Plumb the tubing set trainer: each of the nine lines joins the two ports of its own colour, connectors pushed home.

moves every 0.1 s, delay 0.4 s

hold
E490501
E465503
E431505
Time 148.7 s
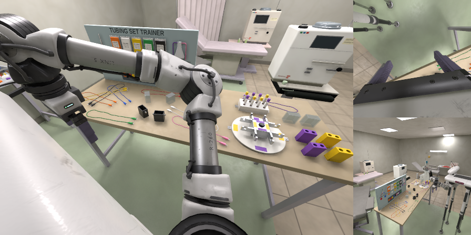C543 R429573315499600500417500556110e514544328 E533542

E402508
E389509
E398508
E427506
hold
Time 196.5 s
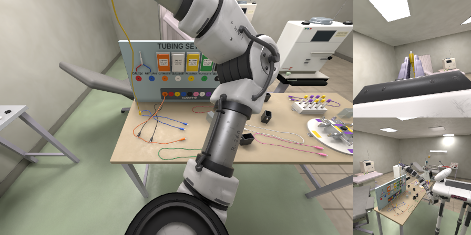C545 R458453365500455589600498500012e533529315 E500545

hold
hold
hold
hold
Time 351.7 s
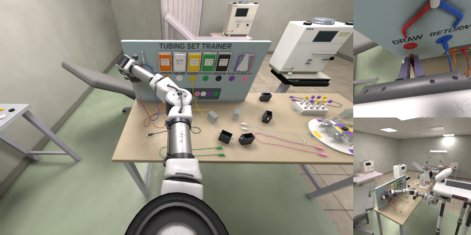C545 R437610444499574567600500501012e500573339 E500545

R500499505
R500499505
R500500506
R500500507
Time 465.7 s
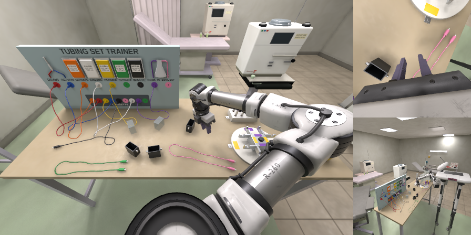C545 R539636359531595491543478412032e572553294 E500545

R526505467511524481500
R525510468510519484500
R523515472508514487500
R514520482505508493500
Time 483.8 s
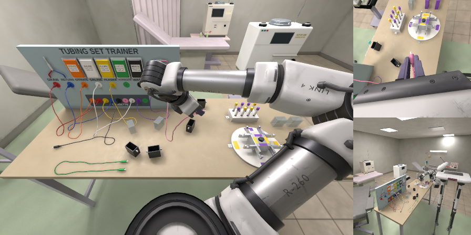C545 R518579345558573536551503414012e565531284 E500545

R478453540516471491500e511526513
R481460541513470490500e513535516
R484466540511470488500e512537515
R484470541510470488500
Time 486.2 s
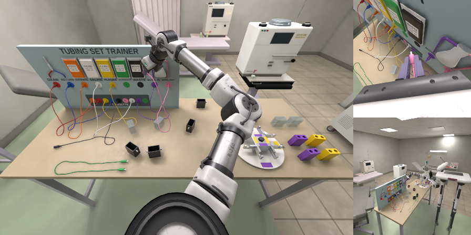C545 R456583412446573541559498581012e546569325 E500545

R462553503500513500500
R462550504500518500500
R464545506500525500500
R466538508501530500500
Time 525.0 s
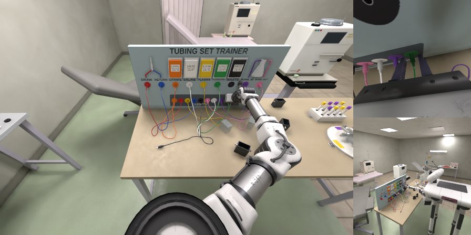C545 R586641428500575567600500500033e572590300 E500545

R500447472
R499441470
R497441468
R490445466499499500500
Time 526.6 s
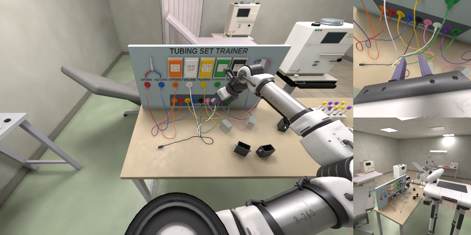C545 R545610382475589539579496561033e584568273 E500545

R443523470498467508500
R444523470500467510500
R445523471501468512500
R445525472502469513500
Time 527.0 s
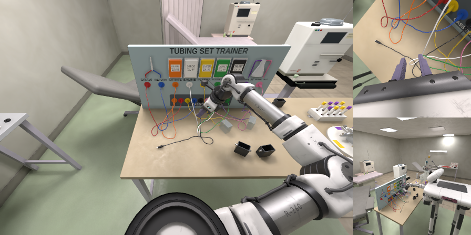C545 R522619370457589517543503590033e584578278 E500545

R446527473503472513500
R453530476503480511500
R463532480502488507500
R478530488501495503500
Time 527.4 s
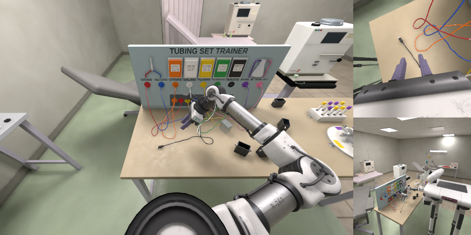C545 R502628360443582498504506600033e581588283 E500545

R490525495
R498515500
hold
R501500500500500500500
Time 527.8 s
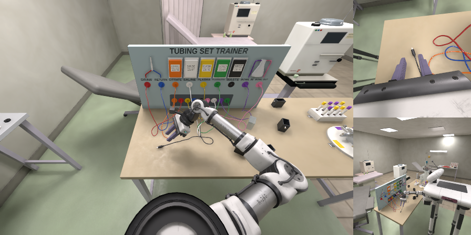C545 R484640351435574485478501597033e577603287 E500545

hold
hold
hold
R492507500500498500500
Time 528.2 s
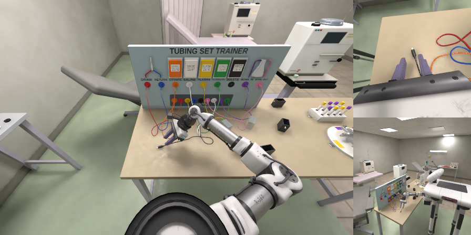C545 R483645350435574485477501597033e576606287 E500545

R484515499501495500500
R479524497501493500500
R481527497500493500500
R488524498500495500500
R495519500
R499510500
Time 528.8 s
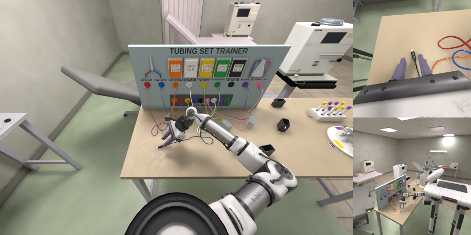C545 R479649350436574482473500596033e574608289 E500545

hold
hold
hold
hold
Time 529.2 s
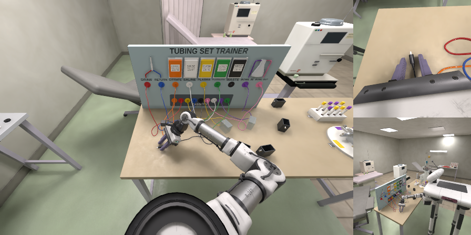C545 R475657349437574479468500595033e571612293 E500545

R500503500500500500468
R500502500
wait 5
R499501501
hold
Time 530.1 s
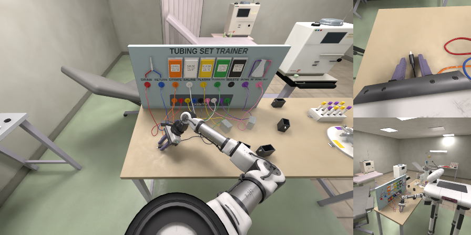C545 R475657349436574478468500595033e570612293 E500545

hold
hold
R500486500
R500468500500501500500
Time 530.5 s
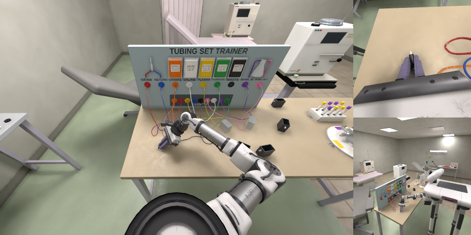C545 R475657349436574478468500595012e571612293 E500545

R504449504500503500500
R509440508500506500500
R515437515500516500500
R519439521500527500500
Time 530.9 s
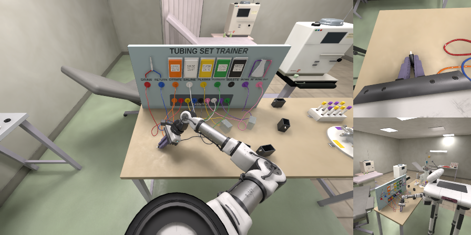C545 R475652349436574479468500595012e571610293 E500545

R525442526500533500500
R529445530500534500500
R533449534500534500500
R536453537500535500500
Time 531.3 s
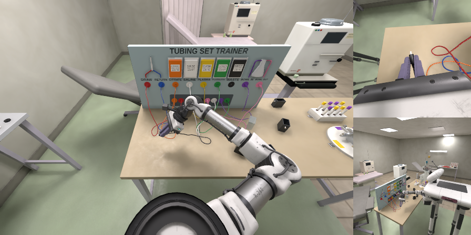C545 R479630354434575489483500599012e575601292 E500545

R539458539500535500500
R541462541501534500500
R543465542501534500500
R545468542501535500500
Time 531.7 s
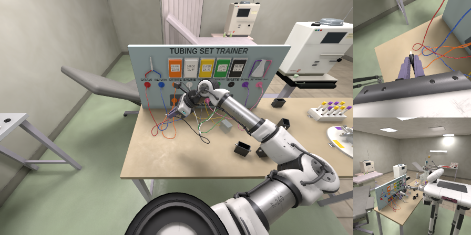C545 R494606368438575524536500593012e582582283 E500545

R548471542501535500500
R551476541501535500500
R554483538501535500500
R557490534501535500500
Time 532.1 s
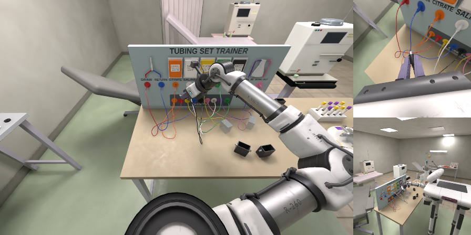C545 R511592385456574550575500566012e582567279 E500545

R559498529501535500500
R559505525500534500500
R560512521500534500500e494500515
R560518519499532499500e495509519
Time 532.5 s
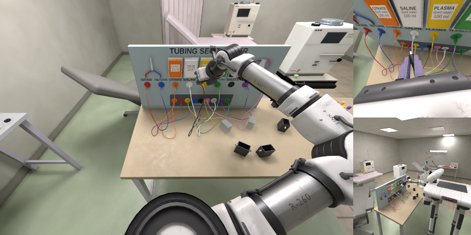C545 R530584398480574564595500530012e580556280 E500545

R560526517499521499500
R557532516499507499500
R552537515500496500500
R545538516500490500500
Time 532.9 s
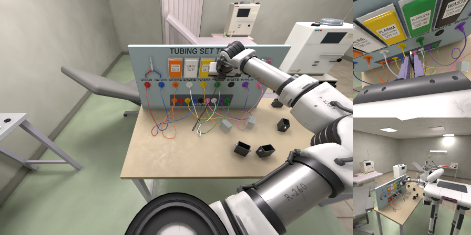C545 R557588409514574566598501478012e576552285 E500545

R534533518500486500500
R523526519501484500500
R513517517501485500500
R507512514501488500500
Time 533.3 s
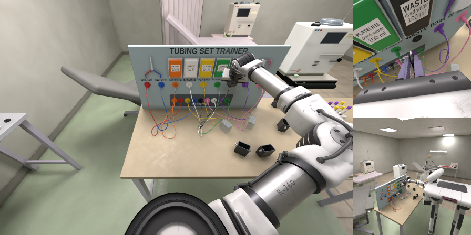C545 R575599414517574565597500475012e577559287 E500545

R503505508500493499500
hold
hold
hold
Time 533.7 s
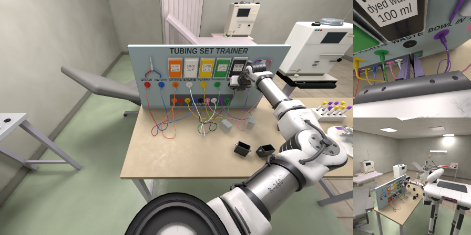C545 R584609421503574567600500495012e577571291 E500545

hold
hold
R500499504
R501498508
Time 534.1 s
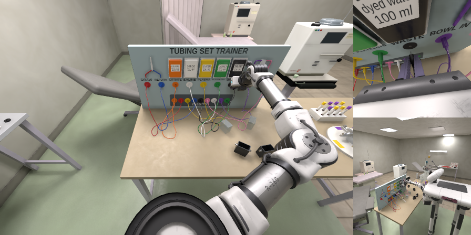C545 R585610423501574567600499499012e576574294 E500545

R501499509
R500500507
R500500506
R500499505
R500500506
R500500506
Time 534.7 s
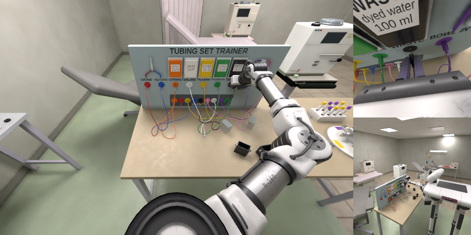C545 R585610425501574567600500499012e575574297 E500545

R500500507501500500500
R500500507
R500500507
R500500507
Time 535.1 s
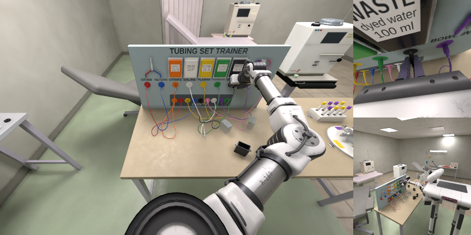C545 R585610427501575566600500499012e573574299 E500545

hold
hold
R500500508
R500500510
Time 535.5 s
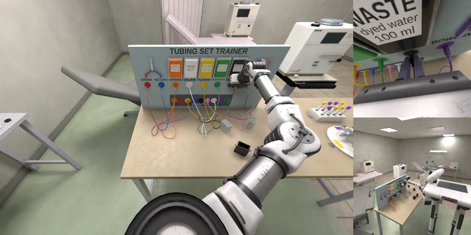C545 R585610428500575566600500500012e572574301 E500545

R500501512
R500501513
R500501512
R500501512
R500501513
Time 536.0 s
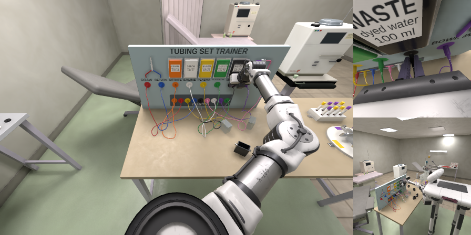C545 R585610428500576565600500500012e572574301 E500545

hold
hold
R500500508
R500500503
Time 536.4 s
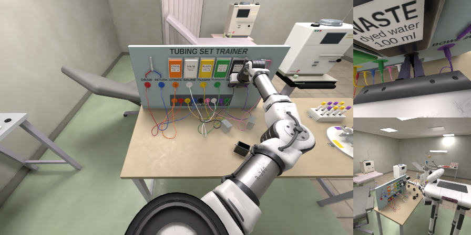C545 R585610430500576565600500500012e571574303 E500545

R500499501
R500499499
hold
hold
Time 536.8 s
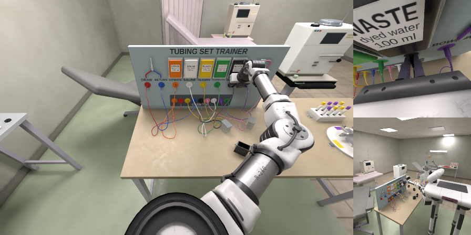C545 R585610429500576565600500500012e572574302 E500545

hold
hold
R500499499500500500521
hold
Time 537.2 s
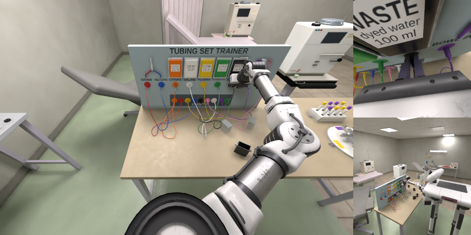C545 R585610429501575567600500499012e572574300 E500545

hold
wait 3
R500494495
R500482485
R500472469
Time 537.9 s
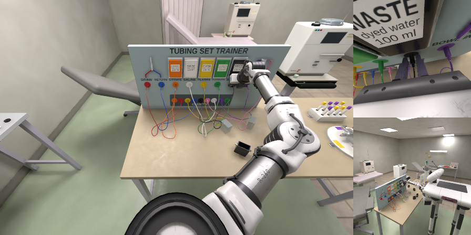C545 R585610429501574567600500499029e572574300 E500545

R501470454
R501475442
R500480436
R500486433
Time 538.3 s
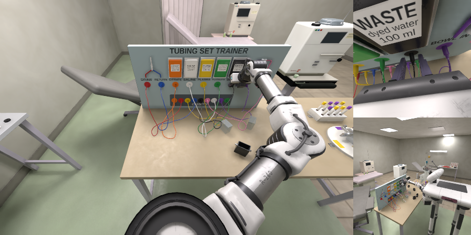C545 R585607426501575567600500499033e574572297 E500545

R500488432
R501491435
R500493441499499501500
R500495452
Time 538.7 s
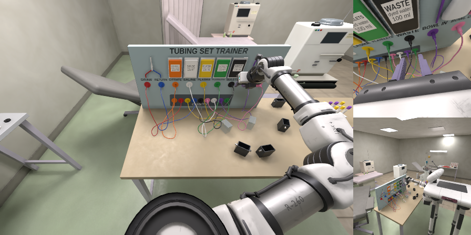C545 R585596405501574567600499499033e583566276 E500545

R500496464
R500498478
R500499490
hold
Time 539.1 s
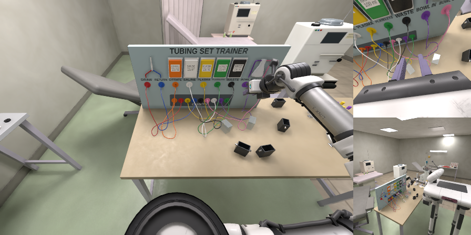C545 R585591379501574567600500499033e587564251 E500545

hold
hold
hold
hold
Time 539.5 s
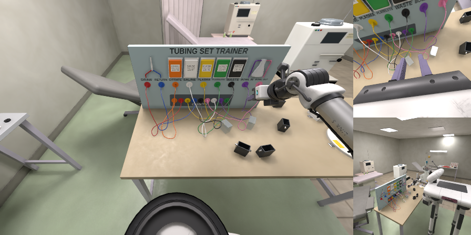C545 R585590369500574567600500500033e587564241 E500545

hold
hold
hold
hold
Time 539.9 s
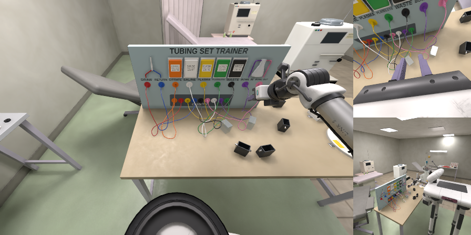C545 R585590369500574567600500500033e587564241 E500545

hold
hold
hold
hold
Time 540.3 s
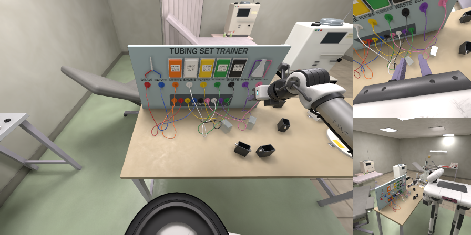C545 R585590369500574567600500500033e587564241 E500545

done
